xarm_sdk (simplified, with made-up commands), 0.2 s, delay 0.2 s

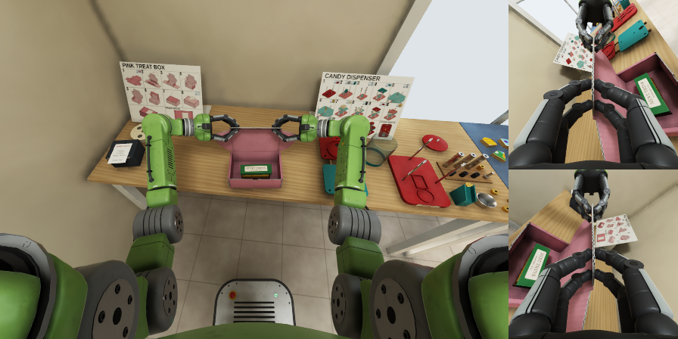R 641 -85 1099, 35 88 -32, 69 -1 72, 0, tips 18 -6 146, 18 7 146, -18 6 146, -18 -7 146. L 642 77 1098, 33 -88 -33, -70 0 -71, 0, tips 19 6 145, 18 -7 146, -18 -6 146, -18 7 146. Base. Head 0 55. Camera 105 0 1597, 57 0 -82, 0 -100 0
right.set_servo_cartesian([640.6, -85.4, 1098.7, 114.3, -37.9, 142.8])
right.set_gripper_position(0)
right.move_thumb(18.5, -6.0, 146.1)
right.move_index(18.4, 7.1, 145.7)
right.move_middle(-18.4, 5.7, 146.4)
right.move_ring(-18.4, -7.4, 146.0)
left.set_servo_cartesian([641.9, 77.2, 1098.1, -114.9, -38.1, -143.4])
left.set_gripper_position(0)
left.move_thumb(18.7, 6.0, 145.5)
left.move_index(18.4, -7.2, 146.4)
left.move_middle(-18.4, -6.0, 146.2)
left.move_ring(-18.4, 7.1, 146.4)
base.move(0.0, 0.0, 0.0)
head.move(0.0, 54.9)

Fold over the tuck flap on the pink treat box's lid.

right.set_servo_cartesian([636.5, -86.4, 1091.8, 107.9, -30.5, 146.4])
right.move_thumb(17.9, 10.0, 137.9)
right.move_index(18.4, -15.3, 133.3)
right.move_middle(-18.4, -17.5, 133.4)
right.move_ring(-18.4, 16.4, 133.0)
left.set_servo_cartesian([637.6, 77.6, 1090.7, -108.6, -30.6, -147.3])
left.move_thumb(18.7, -7.0, 138.5)
left.move_index(18.4, 17.5, 132.8)
left.move_middle(-18.4, 16.3, 134.0)
left.move_ring(-18.4, -17.9, 131.4)
base.move(0.1, 0.1, 0.0)
